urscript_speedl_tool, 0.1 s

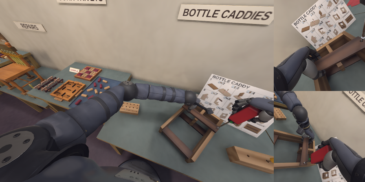R 459 369 198, 0 99 11, -22 -11 97, 32, tips -5 22 121, 23 65 124, 6 73 125, -12 74 122, -27 68 109. L 374 545 338, 11 99 -3, -79 7 -60, 40, tips 15 -18 124, 21 -72 125, 4 -73 125, -13 -74 122, -27 -69 109. Base. Head 20 47. Camera 673, 0 73 68, 100 0 0

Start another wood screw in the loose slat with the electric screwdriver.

speedl(in_tool([0.000, 0.000, 0.000, 0.00, 0.00, 0.00]), a=5) # right
rq_move(210) # right
set_thumb([0.000, 0.000, 0.000]) # right
set_index([0.000, 0.000, 0.000]) # right
set_middle([0.000, 0.000, 0.000]) # right
set_ring([0.000, 0.000, 0.000]) # right
set_little([0.000, 0.000, 0.000]) # right
speedl(in_tool([0.000, 0.000, 0.000, 0.00, 0.00, 0.00]), a=5) # left
rq_move(189) # left
set_thumb([0.000, 0.000, 0.000]) # left
set_index([0.000, 0.000, 0.000]) # left
set_middle([0.000, 0.000, 0.000]) # left
set_ring([0.000, 0.000, 0.000]) # left
set_little([0.000, 0.000, 0.000]) # left
set_base([0.000, 0.000, 0.00])
set_head([0.00, 0.00])
